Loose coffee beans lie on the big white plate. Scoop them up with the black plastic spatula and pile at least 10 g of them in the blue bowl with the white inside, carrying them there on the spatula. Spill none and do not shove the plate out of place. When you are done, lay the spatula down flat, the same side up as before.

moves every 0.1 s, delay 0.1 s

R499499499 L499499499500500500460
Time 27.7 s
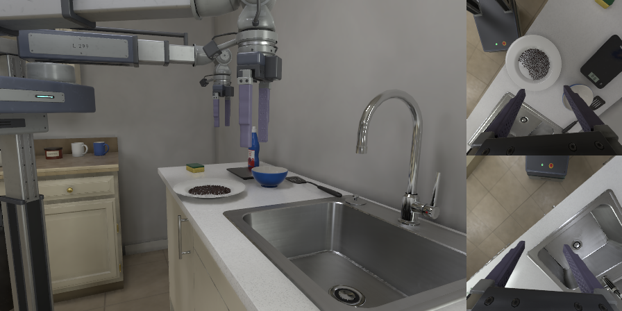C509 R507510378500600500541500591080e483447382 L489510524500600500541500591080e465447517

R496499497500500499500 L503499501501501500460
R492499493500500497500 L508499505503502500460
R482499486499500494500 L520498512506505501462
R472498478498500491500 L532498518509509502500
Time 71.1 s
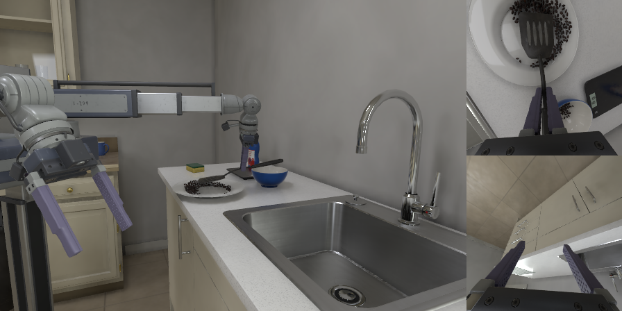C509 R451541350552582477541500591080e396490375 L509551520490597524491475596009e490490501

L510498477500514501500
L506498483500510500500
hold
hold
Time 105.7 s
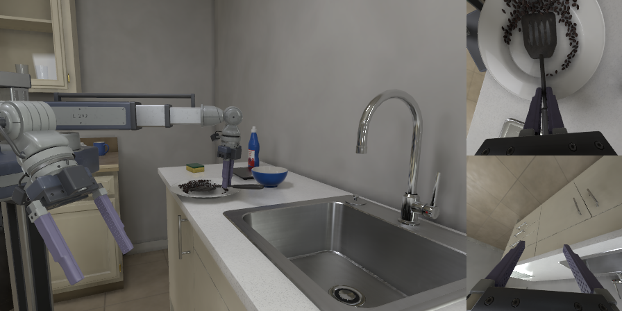C509 R451551350552582477541500591080e396500375 L493562500491599507565500576008e474500493

L504499511499485500500
L502499504499494500500
L496499495500507500500
R499499500 L492499489501517500500
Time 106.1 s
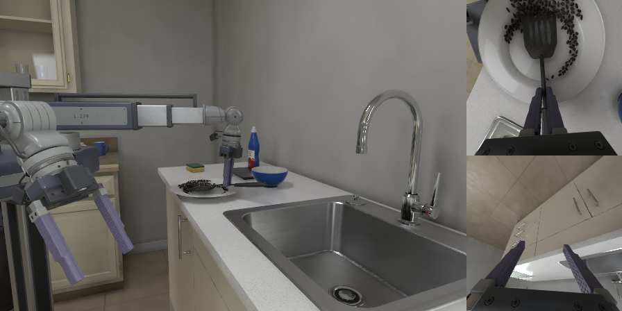C509 R452551350552582477541500591080e396500375 L494562504490599505555501583008e475500498

L490498487501520501500
L488498490503519503500
L487497493504518505500
L489496496506513506500
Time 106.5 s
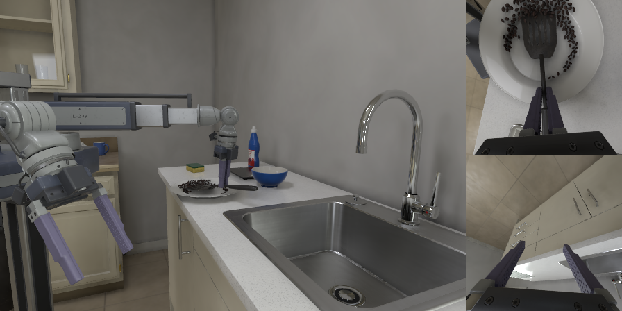C509 R451551350552582477541500591080e396500375 L490562500490599510573500568008e471500493

L494495497506508506500
L498495498506503505500
L500496498504501503500
hold
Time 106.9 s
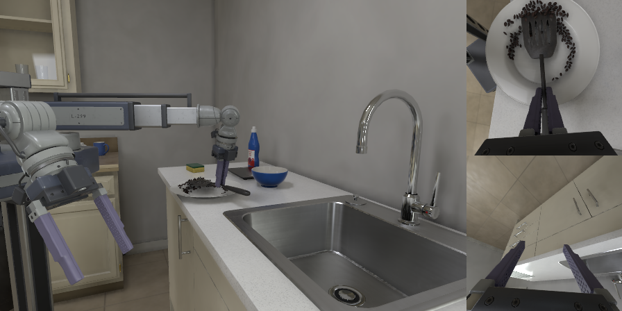C509 R451551350552582477541500591080e396500375 L488561499485597518580501560008e472500487

hold
hold
hold
R500494500e500495500 L500494500e500495500
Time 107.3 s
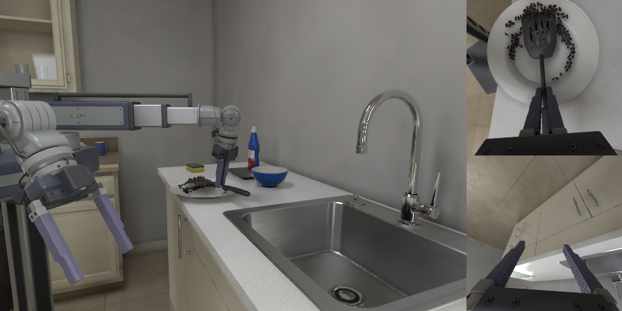C509 R451551350552582477541500591080e396499375 L488560498484597519580501560008e472499486

R500486500e500487500 L500486500e500487500
R500477500e499479501 L500476500e501479499
R499472500e499475501 L500472500e501475499
R499472499e500474500 L499472500e500474500
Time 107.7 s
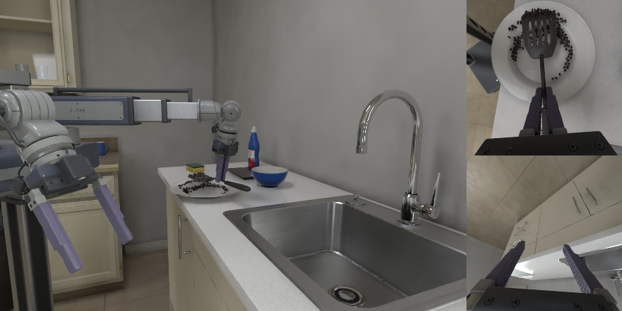C509 R451546350552582477541500591080e396496375 L488555499484597519580501560008e472496486

R499478499e500479500 L499478500e500479500
R500488499
L500496500
R500500500
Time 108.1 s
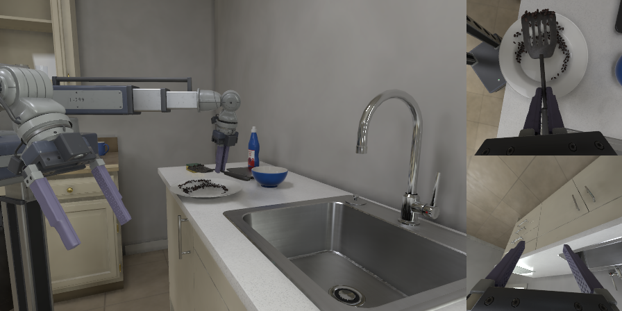C509 R451539350552582477541500591080e396487375 L488548499484597519580501560008e472487486

hold
hold
L503499500
L507499500
L515499501501500499500
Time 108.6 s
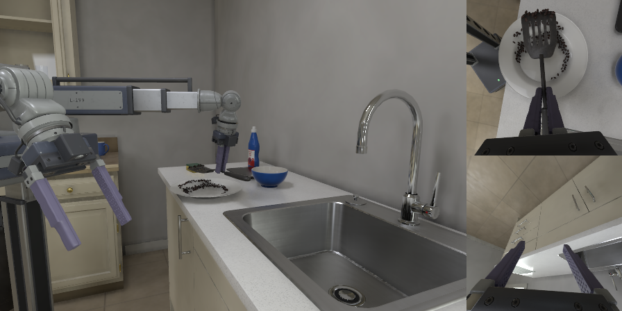C509 R451539350552582477541500591080e396488375 L488548499484597519580501560008e472488486

L522499502
L531499503
L538499504500500499500
L544499506
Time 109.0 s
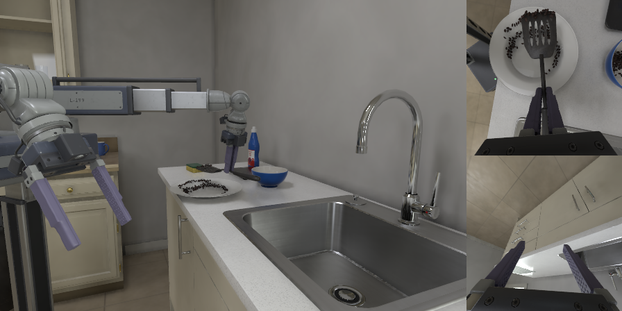C509 R451539350552582477541500591080e396488375 L497548499485597520580500560008e479488486

L547499508
L548499509
L548499509
L548499509
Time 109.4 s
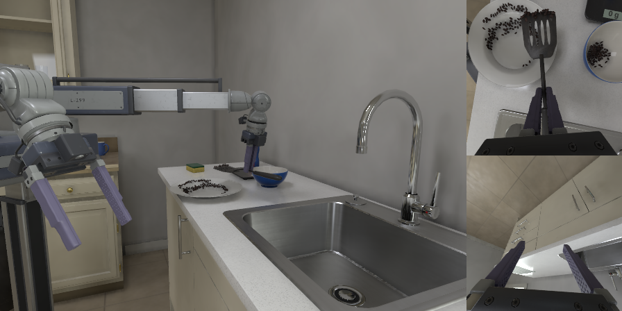C509 R451539350552582477541500591080e396488375 L515549502486597520580499560008e496488489

L547499510
L548499512
L547499513
L547499514
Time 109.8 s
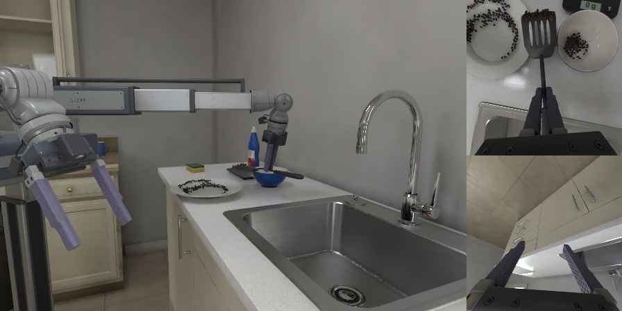C509 R451539350552582477541500591080e396488375 L533549506486597520580499560008e514488492

L545499514
L544498514
L541498513
L535499512
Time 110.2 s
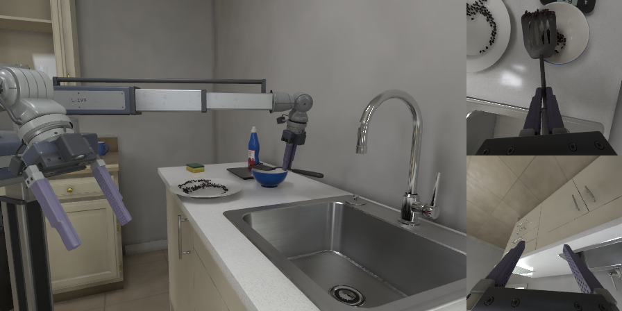C509 R451539350552582477541500591080e396488375 L550549511486597520580499560008e531488496

L528499510
L518499507
L511499504
L505499502
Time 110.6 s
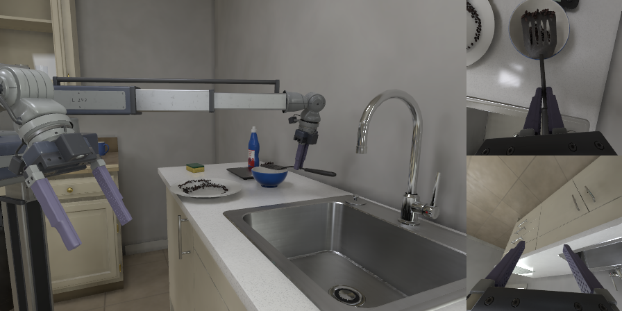C509 R452539350552582477541500591080e396488375 L560549515486597520580499560008e543488500

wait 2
L499499499
hold
L499499499501500499500
L500498500503500497500
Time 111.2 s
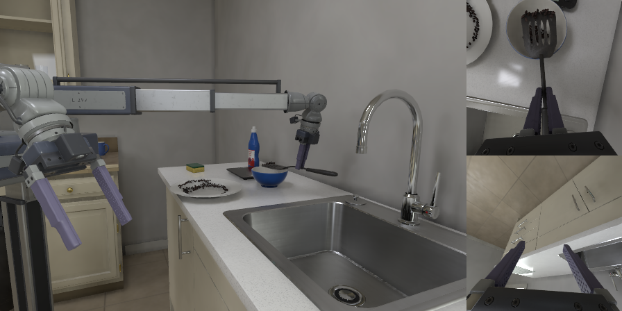C509 R451539350552582477541500591080e396488375 L561549515486597520580499560008e544488500

L502498501506500493500
L503496504508499488500
L504495505510499484500
L504492505509498481500
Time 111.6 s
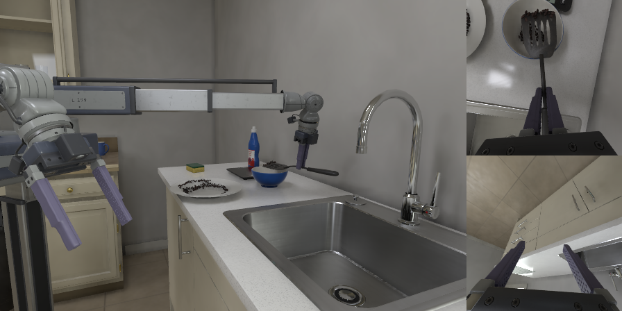C509 R452539350552582477541500591080e396488375 L562548516496596527579486560008e540488498

L505491504508498480500
L505489505506498480500
L504487506505498480500
L502486506503497479500
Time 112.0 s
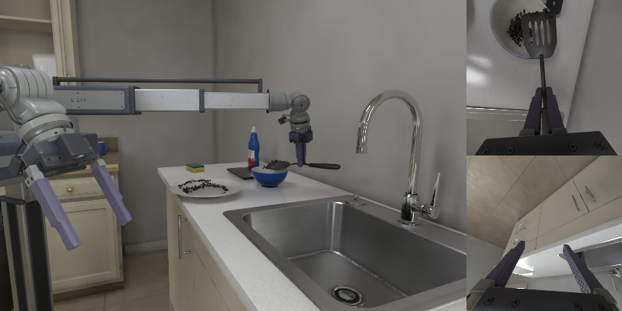C509 R451539350552582477541500591080e396488375 L564545518519591536571462560008e528488494

L500485505501496479500
L498483505500496479500
L497483504499496480500
L496484504498496482500
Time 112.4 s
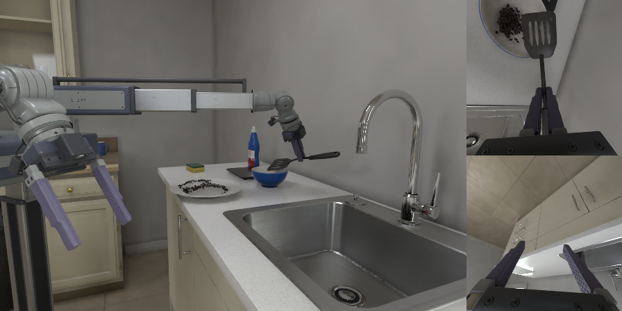C509 R451539350552582477541500591080e396488375 L564540520540583538555445563008e515488494

L497491502499498491500
L499502499501501504500
L501510496503503515500
L501513495504504520500
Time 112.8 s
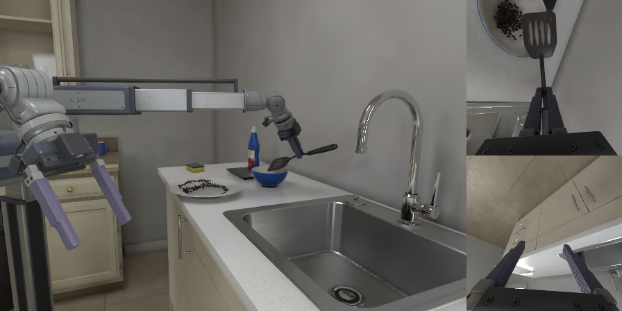C509 R451539350552582477541500591080e396488375 L563538520545581538550442564008e509488495

L499512495504504521500
L497510495503503521500
L496509494501502521500
L496508493500501521500
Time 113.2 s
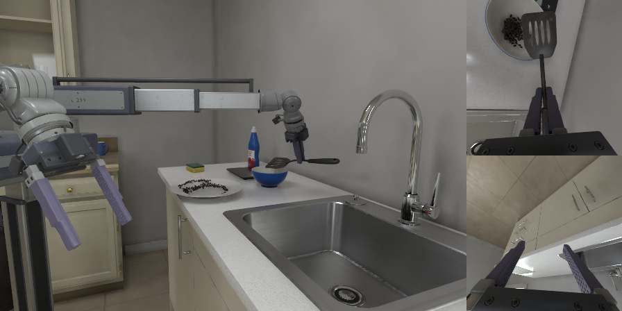C509 R451539350552582477541500591080e396488375 L563543519525588541567454558008e521488492

L499507493498503520500
L503506494496505518500
L507506499494509516500
L509504508494513513500
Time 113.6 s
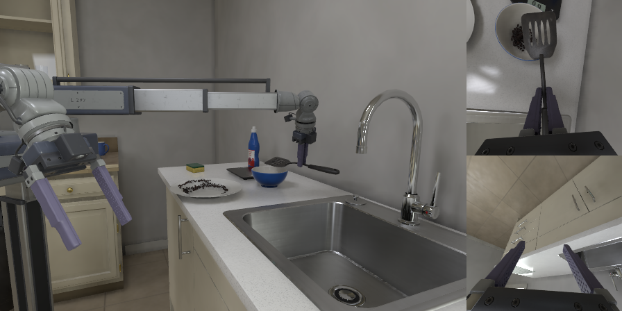C509 R451539350552582477541500591080e396488375 L563546516504593537579474556008e534488491

L509503517495516511500
L509501524496518509500
L508500527497519508500
L508500531498520507500
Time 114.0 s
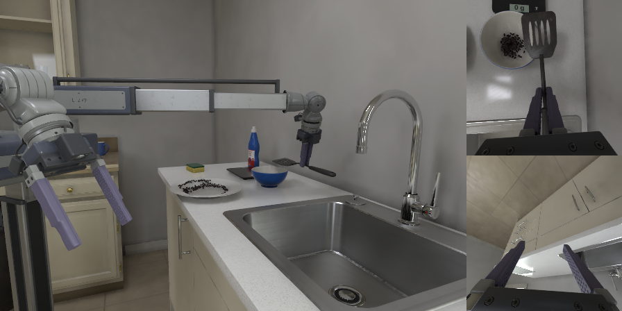C509 R451539350552582477541500591080e396488375 L567547522497595531591490539008e543488499

L506499532499520506500
L505499532499518505500
L503499526500515504500
L502499519500510503500
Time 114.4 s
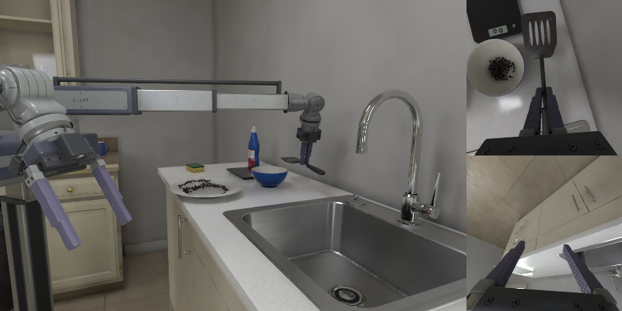C509 R452539350552582477541500591080e396488375 L570548533497595530598497518008e546488510

L500499511500506501500
hold
hold
hold
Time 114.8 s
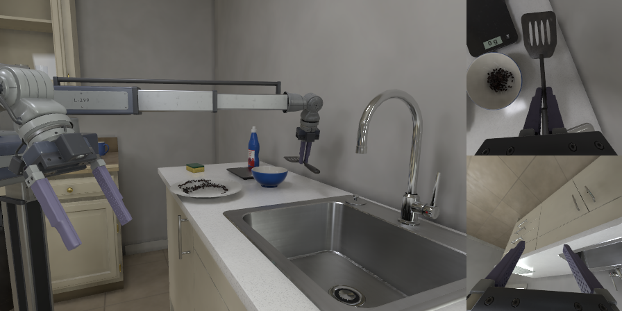C509 R451539350552582477541500591080e396488375 L570548538498595530600499509008e546488516

hold
R499504500e500505501 L500503499e501505499
R499511500e500513501 L500510499e501513499
R499521499e501520500 L500520499e501520500
R500528499e503525499 L499527500e500525502
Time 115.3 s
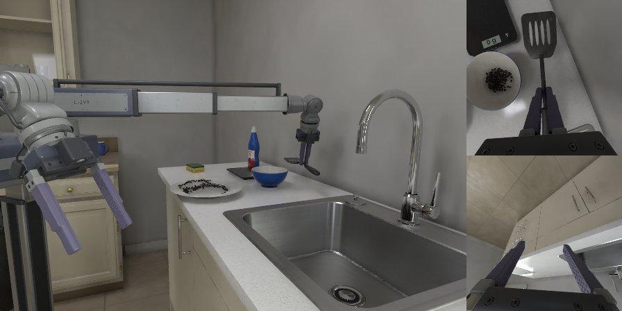C509 R451542350552582477541500591080e396489375 L570550538498595530600499509008e547489515

R500532499e504526498 L499531500e500526503
R499531500e503526499 L499531500e500526503
R499530500e501526500 L499530499e501526501
R499528500e500526500 L499529499e501526500
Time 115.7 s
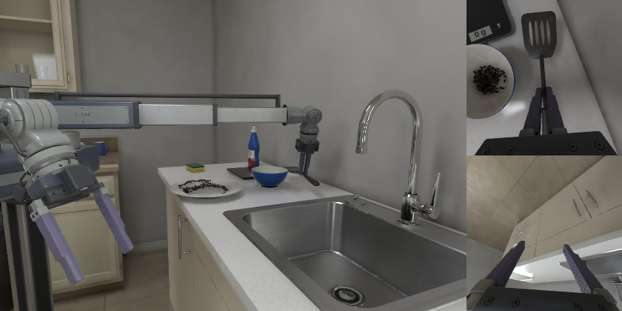C509 R452552350551583477541500591080e397499374 L570560538498596529600499509008e546499516

R499526499e499526501 L499526500e501526499
R499520499e496524502 L499521500e501524497
hold
hold
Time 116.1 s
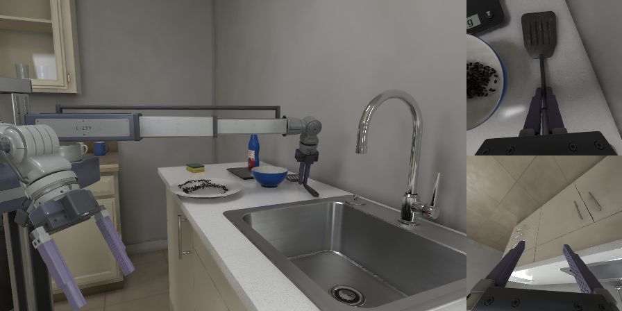C509 R452561350552582477541500591080e396509375 L570570538498595530600499509008e546509516

hold
R500499500
hold
hold
L500499499500500500520
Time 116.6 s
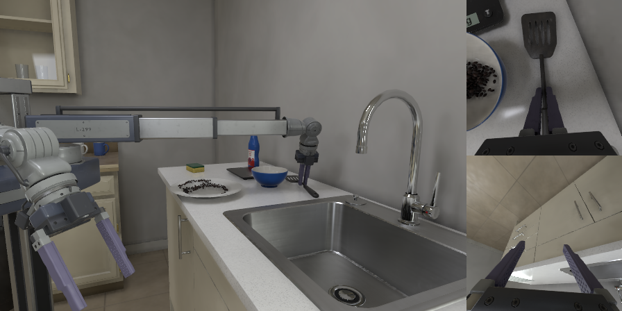C509 R452561350552582477541500591080e396510375 L570570538498595530600499509008e546510515

hold
hold
hold
hold
L499499500
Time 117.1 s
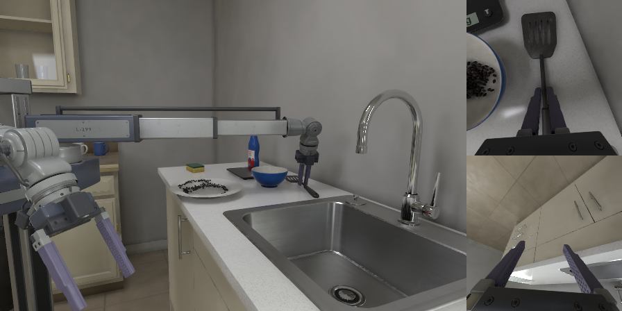C509 R452561350552582477541500591080e396510375 L570570538498595530600499509017e547510515

hold
hold
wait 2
R499497500 L499496500
R499492500e500493500 L499491500e501493500
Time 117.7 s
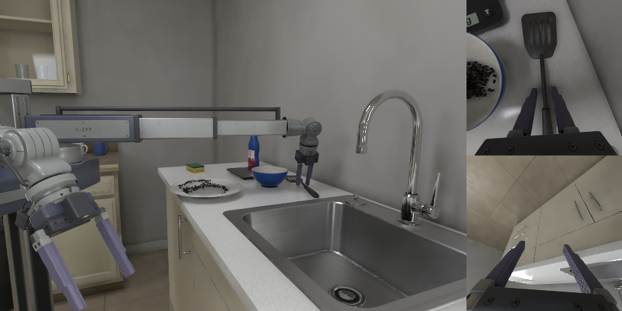C509 R452561350552582477541500591080e396510375 L570570538498595530600499509028e547510515

R499484500e500485500 L499483499e501485499
R499475499e499479501 L500475499e501479498
R499468499e497475501 L500468499e501475497
R499466499e496473502 L500466500e501473497
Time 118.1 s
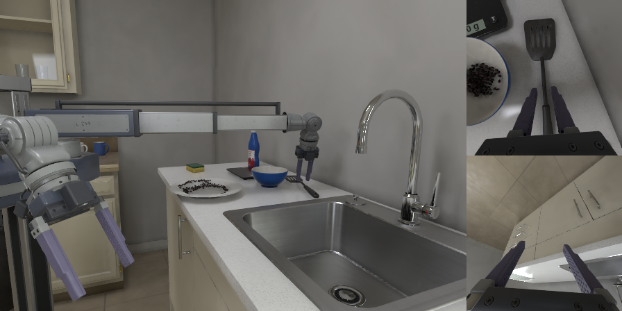C509 R451555350553582477541500591080e396505375 L570564538498595530600499509028e547505515

R500466500e497474502 L499465500e500474497
R500468500e499474501 L499466500e500474498
R500470500e500474500 L499468499e500474499
R499470499e499474500 L499467499e500474499
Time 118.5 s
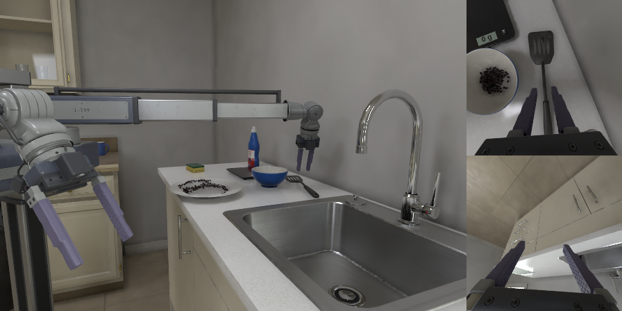C509 R452545350554581476541500591080e395495375 L570554538498595532600499509028e547495514

R499470499e499474500 L499468500e500474500
R499473499e501474499 L499471500e500474502
R499480500e503479499 L499478500e501479503
hold
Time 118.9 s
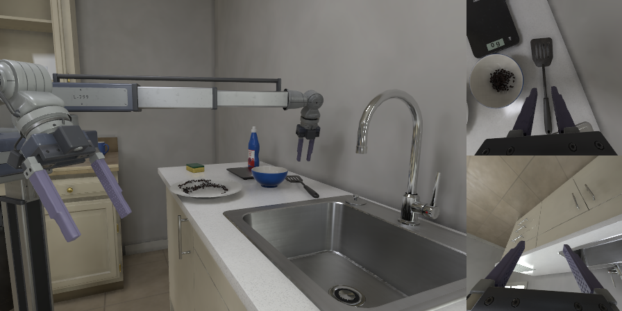C509 R452535350553582477541500591080e395485375 L570544538498595531600499509028e547485515

hold
hold
hold
hold
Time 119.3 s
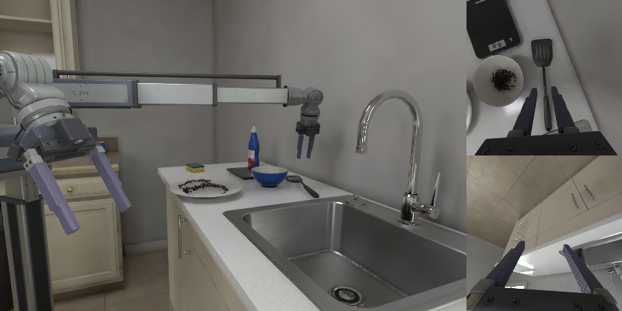C509 R452534350552582477541500591080e396482375 L570542538498595530600499509028e546482515

hold
hold
hold
hold
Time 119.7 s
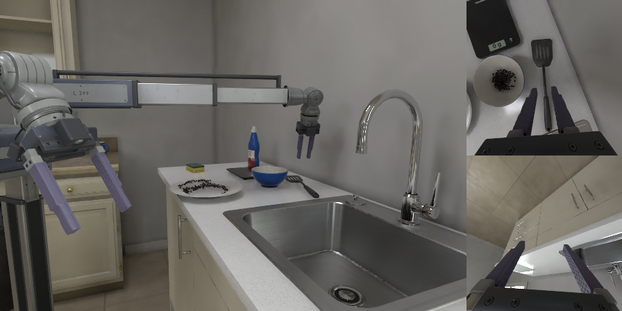C509 R452534350552582477541500591080e396482375 L570542538498595530600499509028e546482515

hold
hold
hold
hold
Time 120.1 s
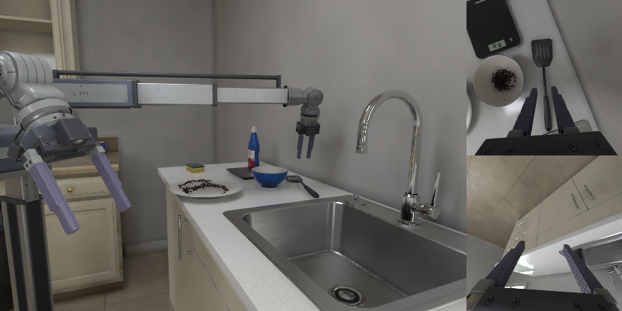C509 R451534350552582477541500591080e396482375 L570542538498595530600499509028e546482515

done
